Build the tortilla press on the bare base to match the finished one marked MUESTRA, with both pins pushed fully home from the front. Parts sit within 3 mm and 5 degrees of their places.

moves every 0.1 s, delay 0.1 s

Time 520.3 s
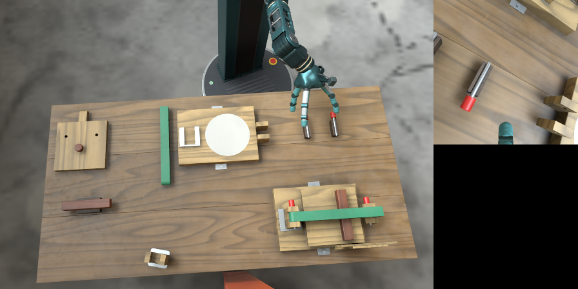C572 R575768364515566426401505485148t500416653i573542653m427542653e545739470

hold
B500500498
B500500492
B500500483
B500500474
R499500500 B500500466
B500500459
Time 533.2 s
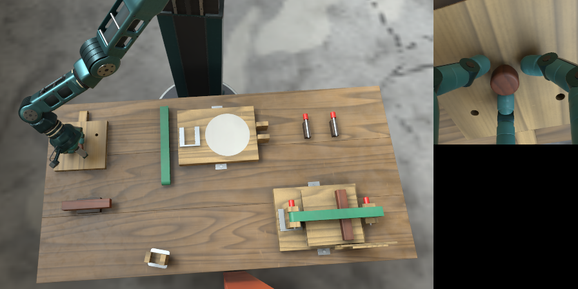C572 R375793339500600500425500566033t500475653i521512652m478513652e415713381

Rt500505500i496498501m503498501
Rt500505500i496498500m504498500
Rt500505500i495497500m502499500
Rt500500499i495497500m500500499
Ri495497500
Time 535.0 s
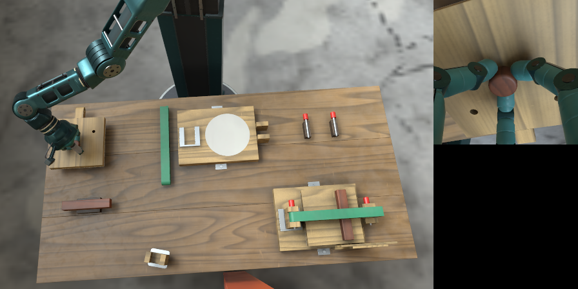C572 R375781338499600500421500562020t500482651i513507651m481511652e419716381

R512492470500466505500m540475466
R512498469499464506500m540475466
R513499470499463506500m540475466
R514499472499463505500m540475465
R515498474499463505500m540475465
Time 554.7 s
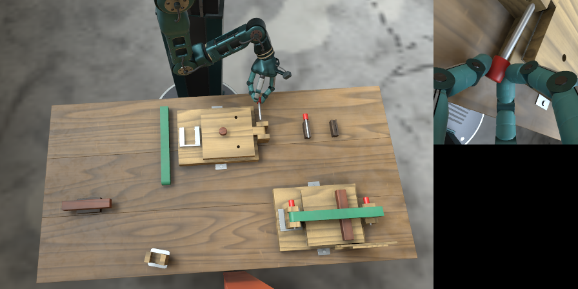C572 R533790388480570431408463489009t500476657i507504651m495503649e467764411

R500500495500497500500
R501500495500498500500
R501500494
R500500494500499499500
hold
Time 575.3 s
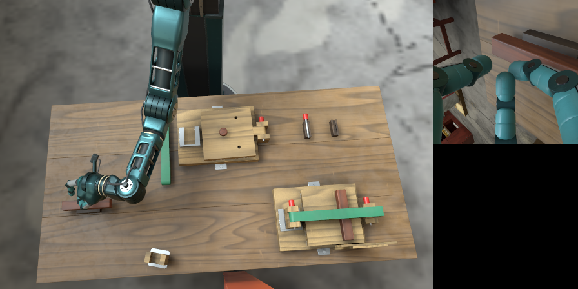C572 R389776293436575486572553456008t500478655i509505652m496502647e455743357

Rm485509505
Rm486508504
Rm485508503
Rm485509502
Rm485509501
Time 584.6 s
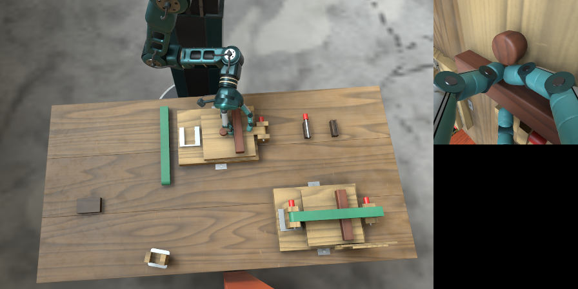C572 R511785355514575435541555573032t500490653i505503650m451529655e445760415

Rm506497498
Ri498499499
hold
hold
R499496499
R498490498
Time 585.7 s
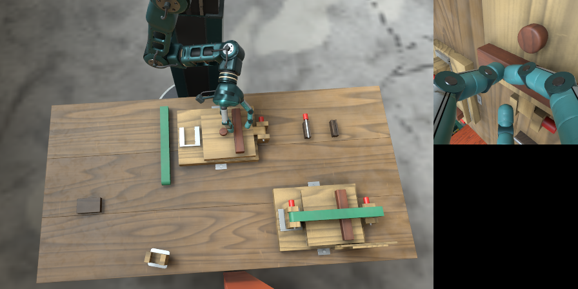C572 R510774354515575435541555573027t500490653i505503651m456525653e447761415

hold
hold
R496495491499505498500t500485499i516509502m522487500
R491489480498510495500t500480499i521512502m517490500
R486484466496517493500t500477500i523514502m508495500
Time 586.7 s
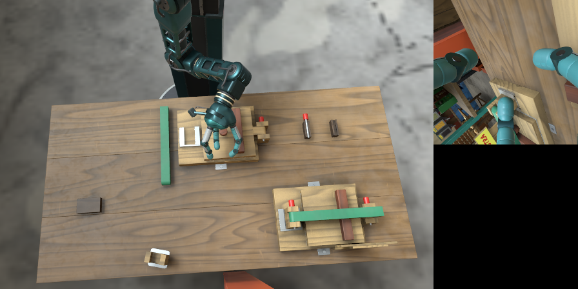C572 R497765324497569427578547541061t500461653i534519653m466519652e469764412

R473503444497518491500
R473505444498517490500
R473507445498515490500
R473508445498514490500
R472510445499513489500
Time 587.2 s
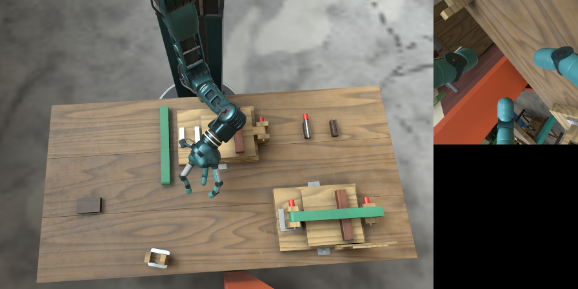C572 R483768295488568428593532515062t500461653i534520653m466520653e479761393

R472510445499513489500
R471510447499512488500
R470510448499511487500
R470510449499511487500
R472509454499510487500
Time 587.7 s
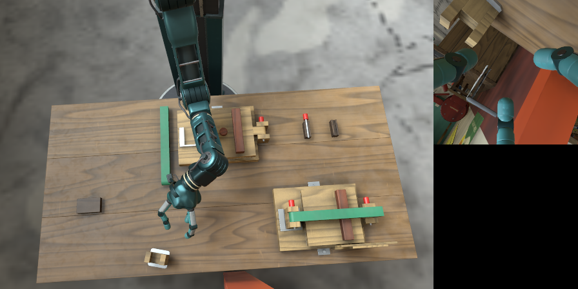C572 R468773266488570430599511494062t500461653i534520653m466520653e479751368

R478507464499507490500
R485505476499505493500
R494502489
R499500497
R501500500
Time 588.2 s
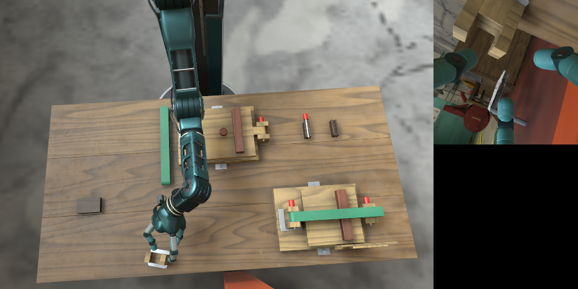C572 R461775255490571430599500486062t500461653i534520653m466520653e476745358

R501500500500500499500
hold
R500500500500500500500
R500500500t500489500i491495500m509495500
Rt500472500i491495503m509495503
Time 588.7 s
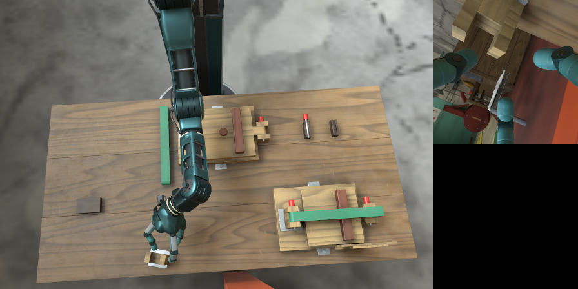C572 R461775255490571430599500486061t500458653i532519653m468519653e476744358

Rt500481502i488493501m512493501
Rt500488501i486492498m514492498
Rt500492501i484490495m516491496
Rt500491501i484491495m515491496
Rt500491500i485492495m515492495
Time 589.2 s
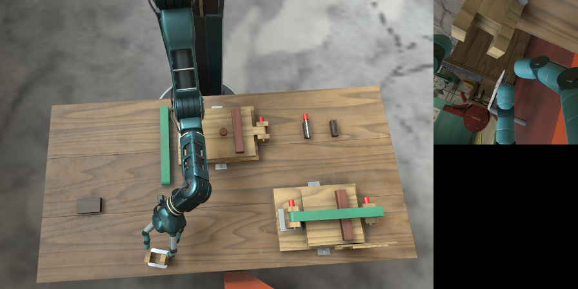C572 R461775255490571430599500486047t500432655i511507651m488507651e476744358

Rt500491500i489494496m511494496
Rt500490499
Rt500490498
Rt500490497
Rt500493498
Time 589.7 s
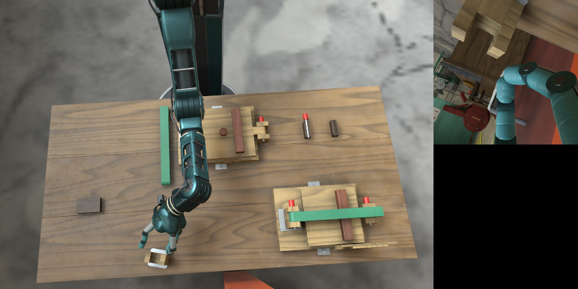C572 R461775255490571430599500486049t500416653i506503650m494504650e476744358

hold
R500501499
R500509496
R499517491
R498523488
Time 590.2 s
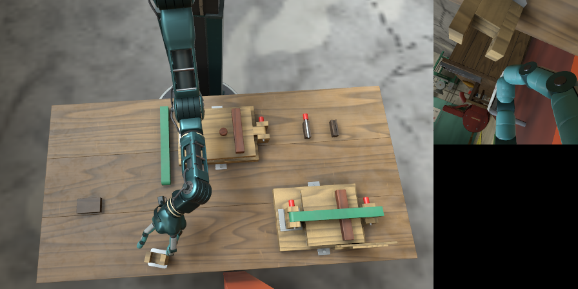C572 R461779253490571430599500486051t500412652i506503650m494504650e476743357

R498525487
R499524489500501500500
R499521491
R500516493
R499511495
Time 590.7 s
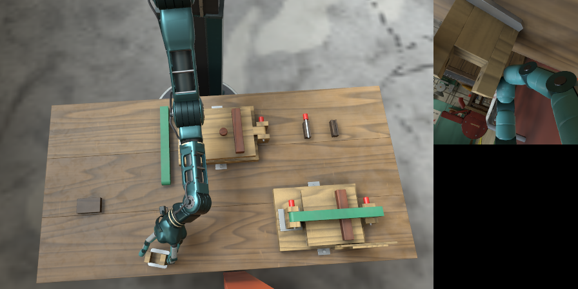C572 R461790248490571430599500485052t500412652i506503650m494504650e476737350

R499506497t500497499
R498502499t500493497
Rt500492497
Rt500499500
Rt500506503
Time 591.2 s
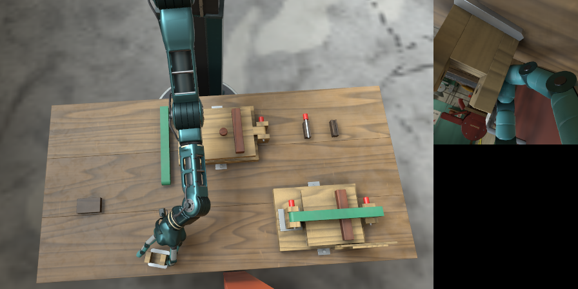C572 R460792247490571430599500485057t500404649i506503650m494504650e476736349

Rt500509503
Rt500508501
Rt500513503
Rt500539507
Rt500540505
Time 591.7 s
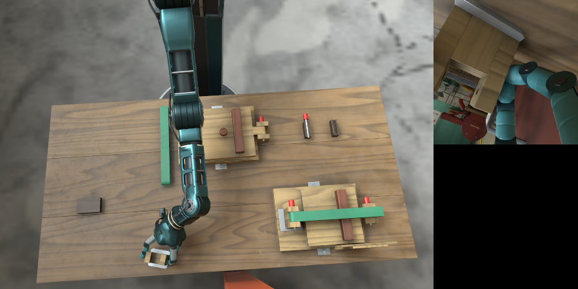C572 R460792247490571430599500485045t500423654i506504650m493504651e476736349

Rt500543501i492496495m507496495
Rt500544499i487492490m513492490
Rt500543498i481489486m518490487
Rt500543497m519489486
hold
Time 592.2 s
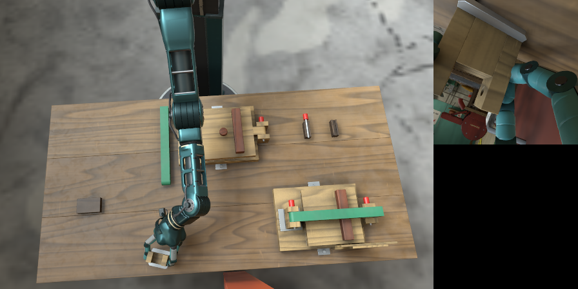C572 R460792247490571430599500485041t500429654i507504651m493504651e476736349

Rt500543497
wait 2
R500499500
R500493500e500492500
R500484500e500484500
R500475499e500479501
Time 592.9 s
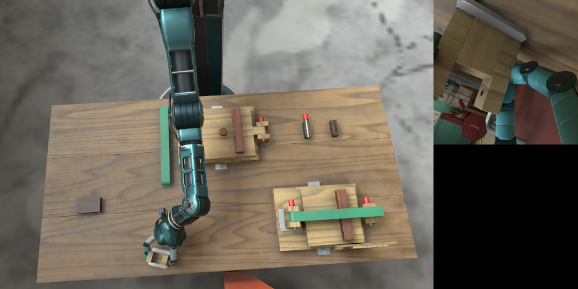C572 R460790247490571430599500485041t500430653i507504651m493504651e476733349

R500471501e500481502
R500474501e500481502
R500478500e500480501
R500480499e500480500
R500480499e500480500
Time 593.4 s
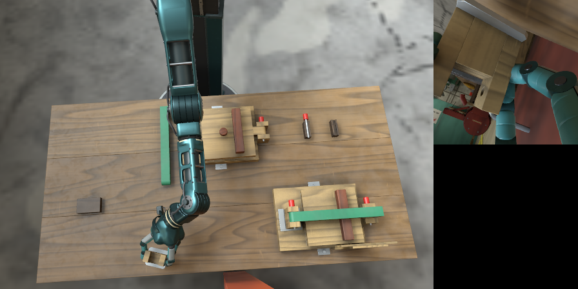C572 R460777247490571430599500485041t500430653i507504651m493504651e476723349

R500480500e500480500
R500479501e500480501
R500480501e500479500
R500486501e500478499
hold
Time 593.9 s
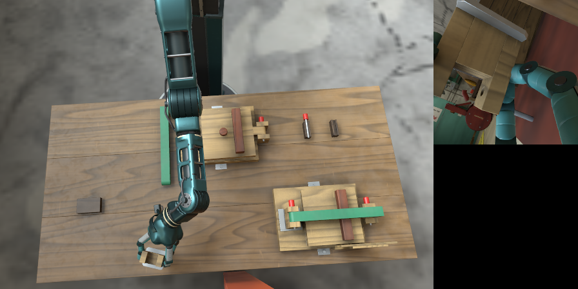C572 R460767247490571430599500485041t500430653i507504651m493504651e476712349

hold
hold
hold
hold
R494500506498506498500
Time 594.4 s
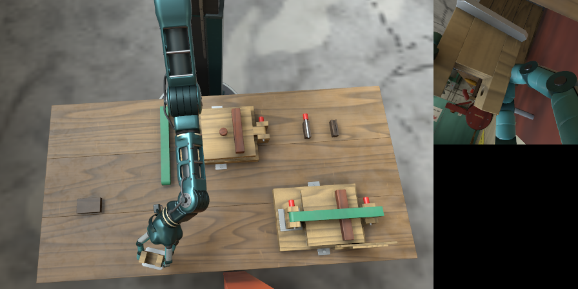C572 R460767247490571430599500485041t500430653i507504651m493504651e476711349

R487503512496513494500
R479506520494521490500
R473507525492527487500
R470508529490531485500
R470508529490532484500
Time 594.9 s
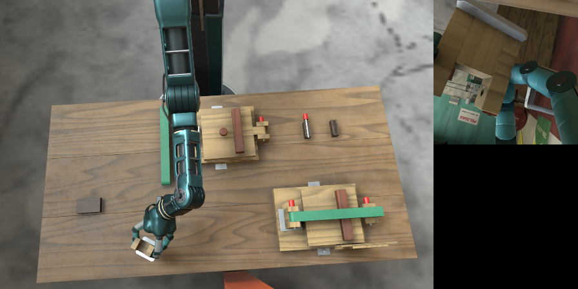C572 R450770256477566429587481455041t500430653i507504651m493504651e473717354

R471507530490532485500
R471507530490533485500
R472507531489533485500
R474505531489533486500
R475505532490533486500
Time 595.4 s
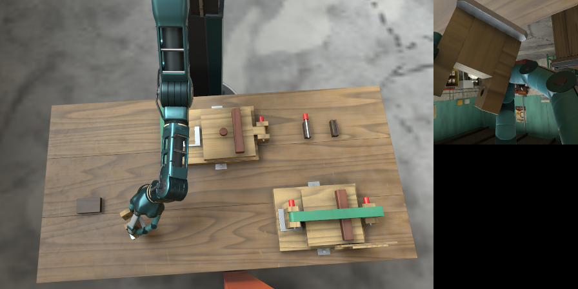C572 R434774271455563437539450423041t500430653i507504651m493504651e468722361

R476503532489533486500
R477503532489532486500
R479503532490532486500
R480503531490533485500
R482503532490533485500
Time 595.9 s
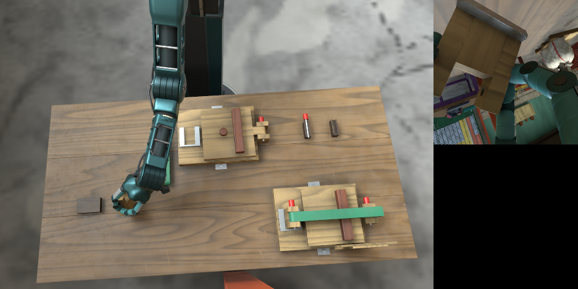C572 R421776288440567457476433429041t500430653i507504651m493504651e461726367

R483502532490533486500
R485502532491533486500
R486502532491533486500
R488502532492533485500
R490502532492533485500
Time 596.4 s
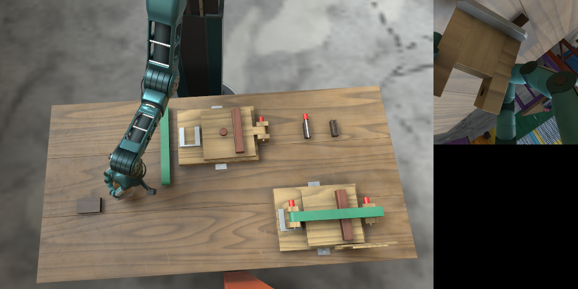C572 R413778306440578482427438471041t500430653i507504651m493504651e455729374

R491501531492533485500
R494502532493533484500
R496502532494533484500
R500502532495533483500
R503501532495533483500
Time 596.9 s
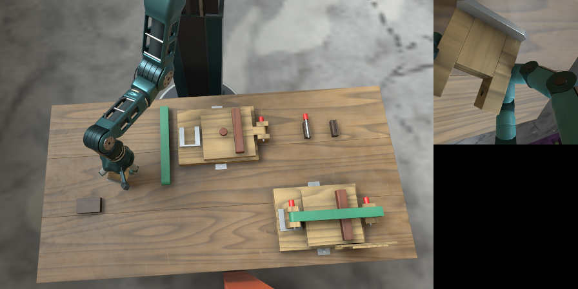C572 R409780323461592502412462528041t500430653i507504651m493504651e450732383

R508501533496533482500
R513501534497532481500
R520499536498531479500
R527498538499530478500
R536497540501527477500
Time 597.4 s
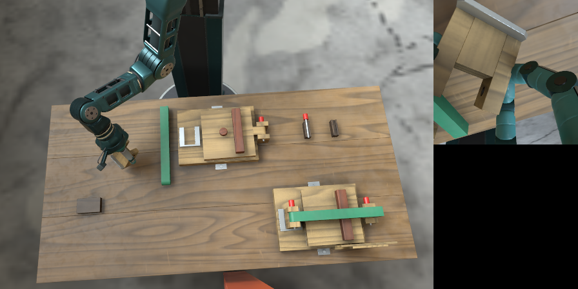C572 R417780341500600509435493576041t500430653i507504651m493504651e453736396

R544497541503524477500
R549498539505520478500
R552500536507517479500
R553502534509514480500
R554504533510512480500
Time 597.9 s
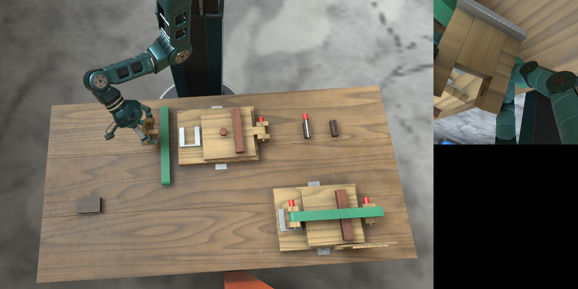C572 R439779360538592509467505594041t500430653i507504651m493504651e465739409

R552505532510510481500
R549505529509508483500
R538504522507506487500
R526502515505504491500
R512501507502502495500
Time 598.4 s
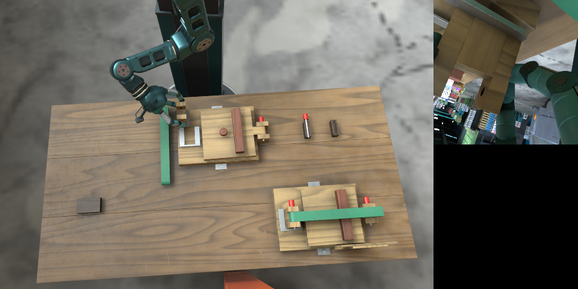C572 R467781377567573514485496599041t500430653i507504651m493504651e483737419

R504500502
hold
R499499500500500500500
R500500500
R501505498
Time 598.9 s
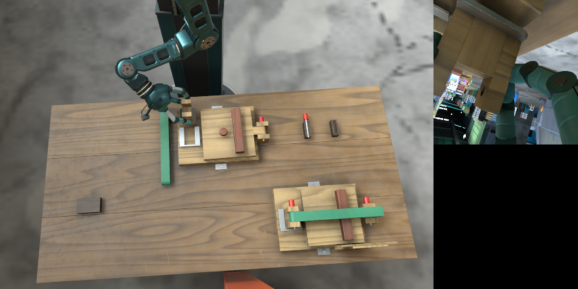C572 R469781378569571514486495599041t500430653i507504651m493504651e484737420

R502509496501501500500
R501507493
R501504490
R500502488
R500501486
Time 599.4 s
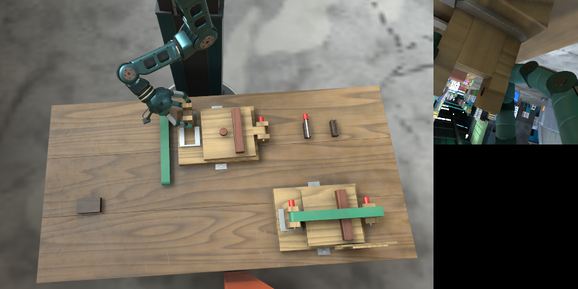C572 R470784375569571514487494599041t500430653i507504651m493504651e482737420

R501501482
R501500479500500500500
R501500478
R501500478
R501500480
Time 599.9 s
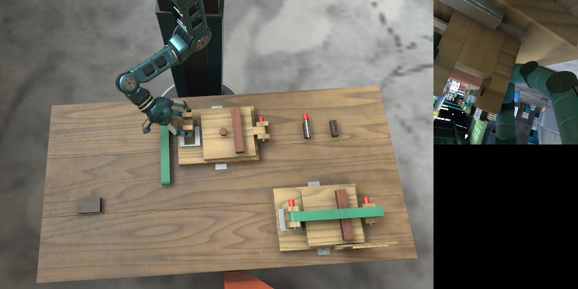C572 R470784365569571514486494599041t500430653i507504651m493504651e476738418

R501500483
R501500489
hold
hold
Rt500519502i491495494m509495494
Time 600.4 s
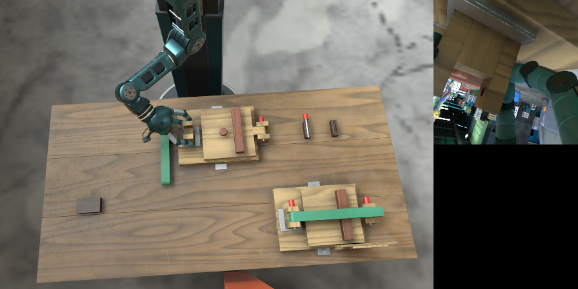C572 R471784359570571514486494599041t500430653i507504651m493504651e474738416

Rt500499502i486492490m514492490
Rt500505504i482489486m518489486
Rt500510505
Rt500511506i482490486m518490486
Rt500510505
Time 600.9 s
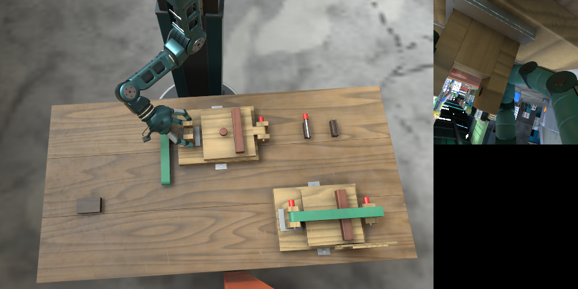C572 R471784359570571514487494599043t500424655i506504650m494504650e474738416

Rt500505504
hold
hold
hold
R498494497
R496486497
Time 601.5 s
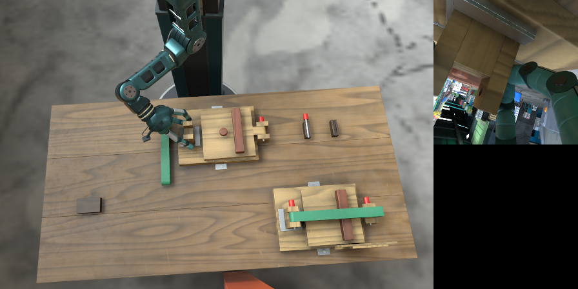C572 R471784359570570513487494599048t500418655i506503650m494503650e474738416

R493478496
R490471496
R489468495
R490468495t500481489i495497497m506496496
R493474496t500477489m505497497
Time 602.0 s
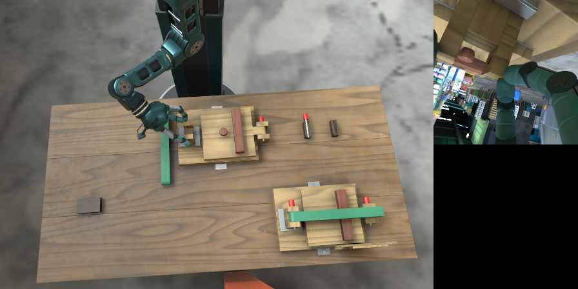C572 R467772359569571514487493599041t500425658i506503649m495503649e471739413

R497482498t500482491m505497498
R500490500t500502500
Rt500508504m505497497
Rt500507504
Rt500504502
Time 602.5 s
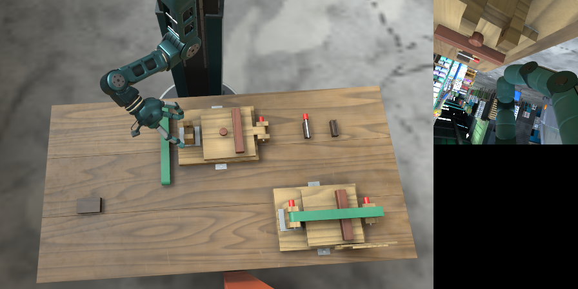C572 R466766358569571514487494599053t500409650i506504650m494503650e470739412

R499500500t500502501
B499500497
B498500491
B496500483
B495500476
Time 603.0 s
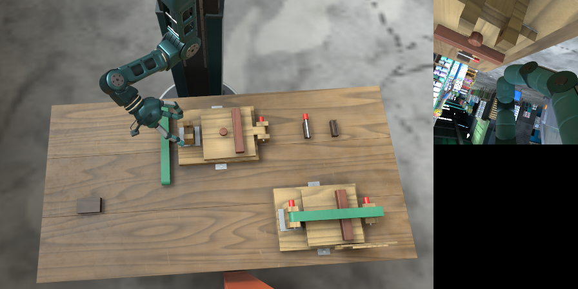C572 R465766358570571513488494599051t500412652i506504650m494503650e469739413

B494500469
B492500462
B490500456
B489500450
R500500501 B488501444
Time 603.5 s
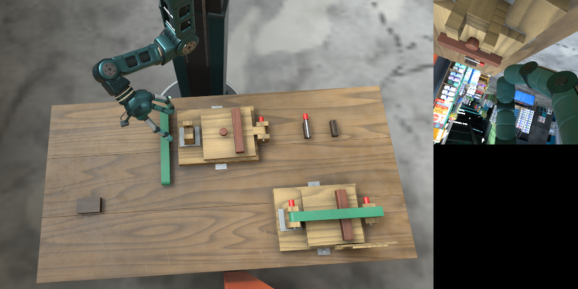C572 R456766364571571504501494600051t500412652i506504650m494503650e467739418

B487501439
B486501434
B485501430
R500500500 B484501425
B483501422
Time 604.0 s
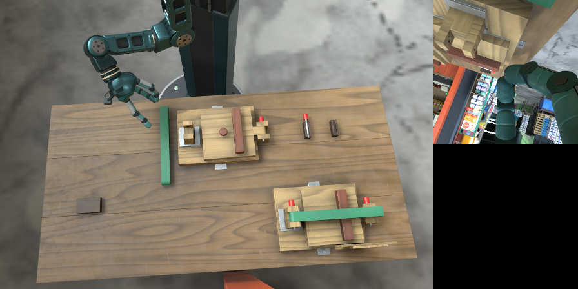C572 R441766376570571487525494597051t500412652i506504650m494503650e465739426

B483501419
B482502417
R500500500 B482502414
B481502413
B481502414
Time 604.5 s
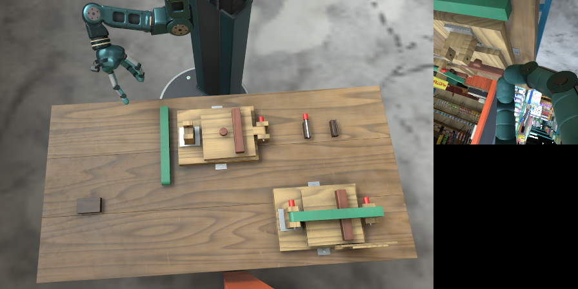C572 R429766395564571469550494587051t500412652i506504650m494503650e465739435

B481502413
B482502414
B482502414
B482502415
B482502418
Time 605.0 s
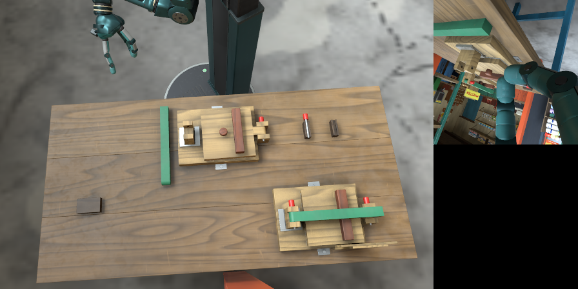C572 R421766422549571449576494564051t500412652i506504650m494503650e470739448

B483502421
B483502424
B484502427
B485501432
B487501437
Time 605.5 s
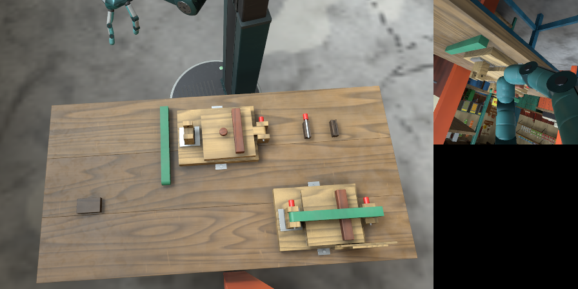C572 R423766444532571437591494540051t500412652i506504650m494503650e476739456

B488501441
B489501445
B490501451
B491501458
B492501464
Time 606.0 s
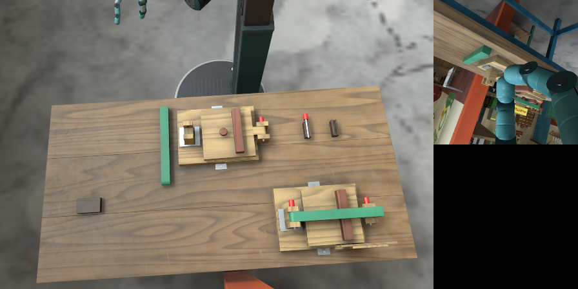C572 R427766460519571432598494521051t500412652i506504650m494503650e481739460

B494501471
R499500499 B495501477
R499500499 B497501485
B498501491
hold
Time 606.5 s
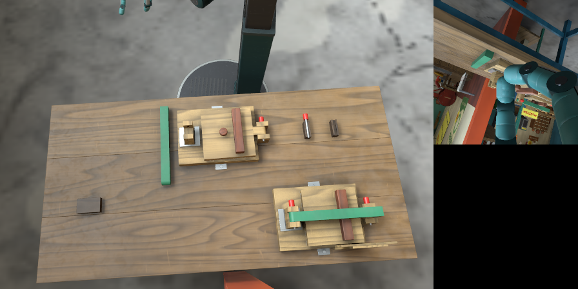C572 R430766466513571430599494513051t500412652i506504650m494503650e484739461

hold
hold
R499502489500497501500 B500500500
R498505476499493503500
R498508461498489505500
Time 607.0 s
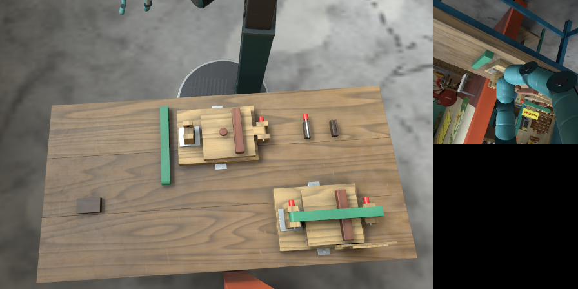C572 R430766463514571431599495515051t500412652i506504650m494503650e486739460

R497510450497487506500
R497511443497485508500
R499511440497485509500
R501510439497485510500
R502510440497485510500
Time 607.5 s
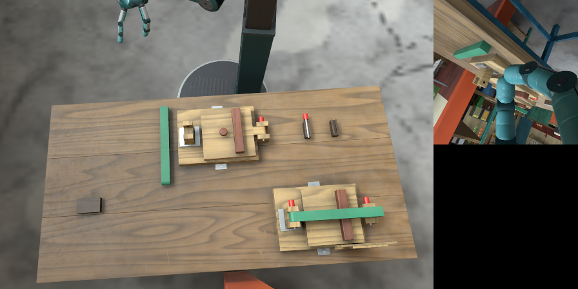C572 R429772435524570433591508540051t500412652i506504650m494503650e494738459

R503509440497486511500
R505509439496486512500
R506508439496487512500
R507508439496488512500
R508507440496489512500
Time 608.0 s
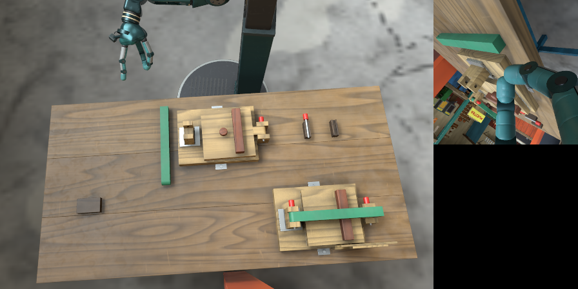C572 R432776407528572436576525560051t500412652i506504650m494503650e495738464

R509506440496490513500
R510506440497491514500
R511506440497492514500
R512505442497493514500
R512504447497494513500
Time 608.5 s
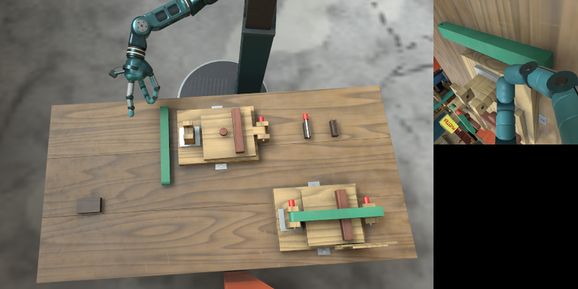C572 R439780373522574437553545572051t500412652i506504650m494503650e485739463

R510502459498496510500
R507501472498498507500
R503500486
hold
hold
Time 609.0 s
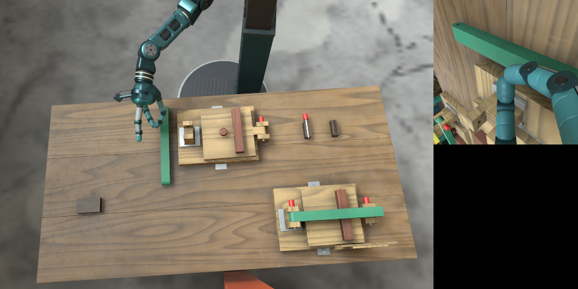C572 R443781357516575436543553573051t500412652i506504650m494503650e481739459

R499500500
hold
R500500500500501501500
hold
R501499501500501501500
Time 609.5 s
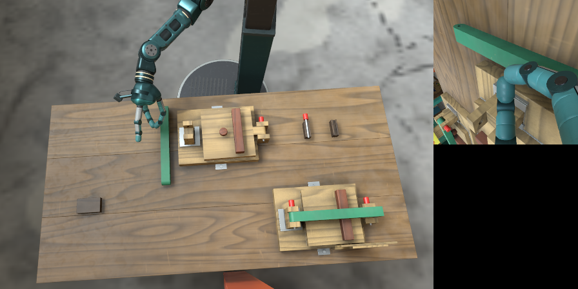C572 R443781357514575436543554572051t500412652i506504650m494503650e481739459

hold
hold
hold
Rt500510501i498499500m489506501
Rt500528507
Rt500539507i498499500m488507502
